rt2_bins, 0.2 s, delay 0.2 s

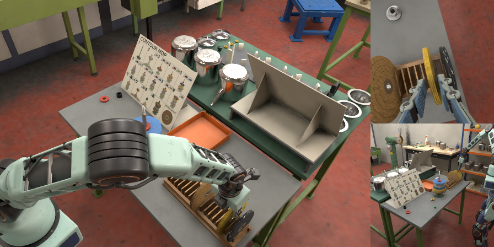R 465 -361 164, 26 -4 -97, -16 -99 0, 25. Base. Camera -34 -514 1046, 57 40 -71, 61 -79 4

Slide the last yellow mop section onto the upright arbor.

0 128 128 128 128 128 128 254 128 128 128
